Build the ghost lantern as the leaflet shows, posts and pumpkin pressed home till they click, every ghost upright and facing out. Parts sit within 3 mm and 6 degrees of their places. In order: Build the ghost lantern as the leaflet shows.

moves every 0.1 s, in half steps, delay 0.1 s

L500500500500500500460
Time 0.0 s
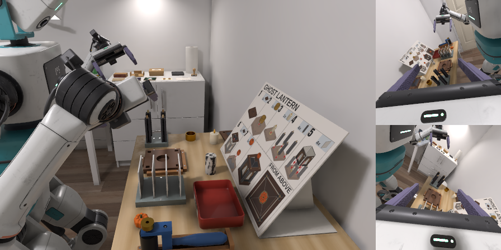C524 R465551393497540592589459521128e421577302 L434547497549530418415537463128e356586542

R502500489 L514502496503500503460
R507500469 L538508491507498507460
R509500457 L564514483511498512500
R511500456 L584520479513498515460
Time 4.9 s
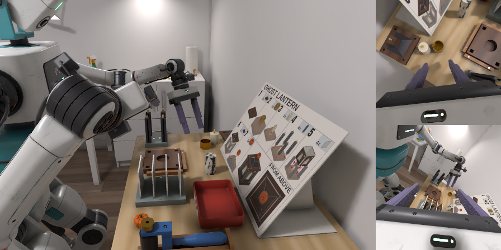C524 R467551383497540592589459521128e420578302 L508605477529591470428500430068e424566530

L513488485499464499500
L513488485499464499500
L515488484500464500500
L515488484500464500500
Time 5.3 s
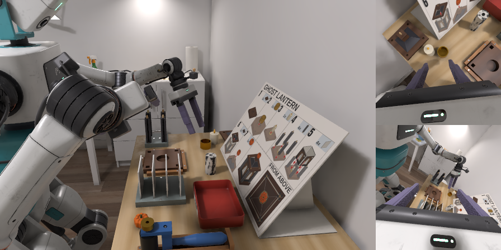C524 R467551383497540592589459521128e420578302 L511603474537590479451500413068e426566528

L513490485500464500500
L512492487500464500500
L511490485501464499500
L512490484501464499500
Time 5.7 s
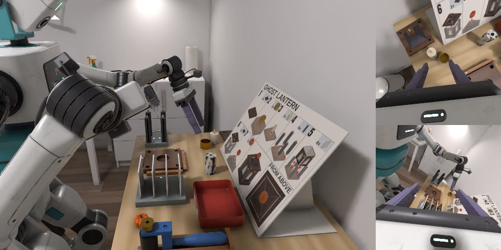C524 R467551383497540592589459521128e420578302 L514601471541590490476500403068e430566522

L512492484500466500500
L513494485500466500500
L511496485500464500500
L510498482500464500500
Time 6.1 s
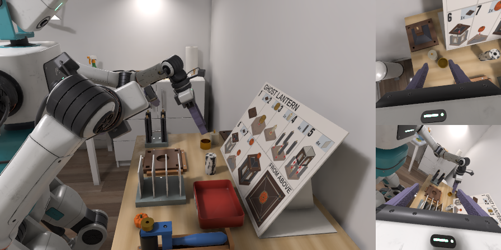C524 R467551383497540592589459521128e420578302 L517599467543590501503500400068e435564515

L512504484501464499500
L509510490501466499500e516484471
L505514494500470500500e512482481
L501512499499478499500e508494485
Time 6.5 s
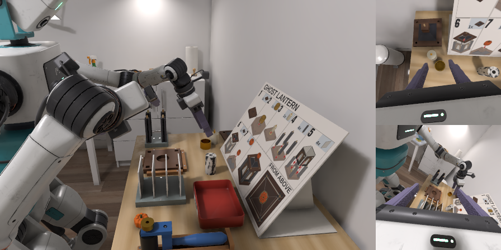C524 R467551383497540592589459521128e420578302 L519600464541590513530500405068e439562506

L500510500500486500500e504496493
L500504500500494500500
hold
L500500500500500500500
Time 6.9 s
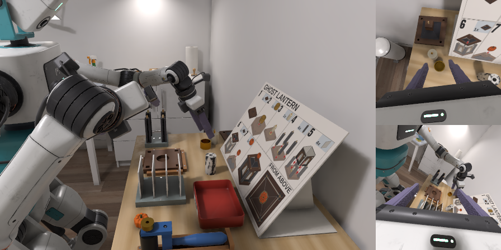C524 R467551383497540592589459521128e420578302 L519602464540590517539500408068e441560504

hold
hold
L499524499
L500546497
L501548499
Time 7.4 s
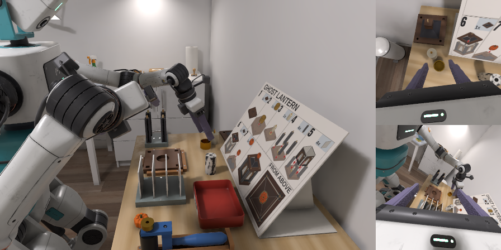C524 R467551383497540592589459521128e420578302 L519605464540590517539500408068e440561504

L500536500
L500520500
hold
hold
